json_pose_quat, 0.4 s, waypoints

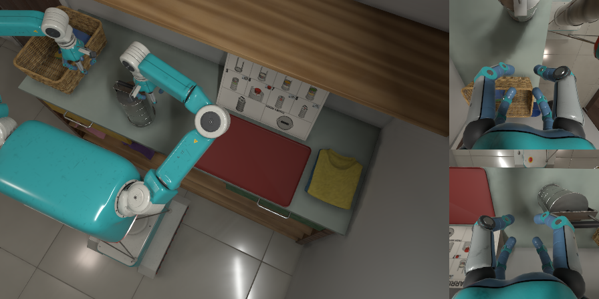R 387 -110 298, 1 0 -100, 71 70 1, 47, tips 0 -30 123, 30 0 123, 0 30 124, -30 0 123. L 393 175 296, -1 0 -100, -71 -71 1, 46, tips 0 30 123, 29 0 123, 0 -29 123, -30 0 123. Base. Camera -44 -583 1330, 31 14 -94, 40 -92 0
{"right": {"position": [0.387, -0.110, 0.298], "rotation": [0.006, 0.386, 0.922, 0.000], "gripper": 0.047, "thumb": [0.000, -0.030, 0.123], "index": [0.030, 0.000, 0.123], "middle": [0.000, 0.030, 0.124], "ring": [-0.030, 0.000, 0.123]}, "left": {"position": [0.393, 0.175, 0.296], "rotation": [0.002, 0.924, -0.383, -0.004], "gripper": 0.046, "thumb": [0.000, 0.030, 0.123], "index": [0.029, 0.000, 0.123], "middle": [0.000, -0.029, 0.123], "ring": [-0.030, 0.000, 0.123]}, "base": [0.000, 0.000, 0.000]}

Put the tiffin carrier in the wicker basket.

{"right": {"position": [0.346, -0.263, 0.278], "rotation": [0.003, 0.387, 0.922, 0.003], "middle": [0.000, 0.031, 0.124]}, "left": {"position": [0.400, 0.058, 0.289], "rotation": [0.001, 0.929, -0.371, -0.001], "gripper": 0.047, "index": [0.030, 0.000, 0.123], "middle": [0.000, -0.030, 0.123]}}
